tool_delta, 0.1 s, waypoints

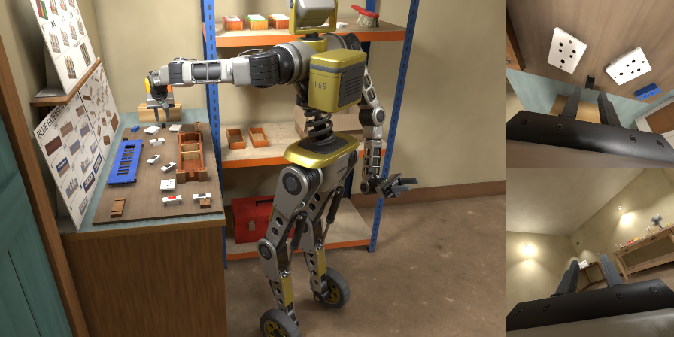R 569 724 1231, 45 -49 -74, -76 22 -61, 40. L -395 603 1609, -8 93 37, -98 0 -21, 32. Base. Camera 1504, 0 47 88, 100 1 0

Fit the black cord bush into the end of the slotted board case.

R501500500 L510500526500500501500 B500500500
